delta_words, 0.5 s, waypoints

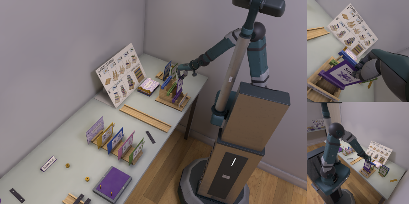R 258 1068 1366, -2 99 11, -84 -7 53, 0, tips 15 40 124, 21 51 126, 4 54 125. Base. Camera 1279, 5 69 72, 100 -7 0

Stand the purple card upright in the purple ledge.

R left 1 down 17 near 1 tipaway 0t501510497i500491496m500497499 B500500500
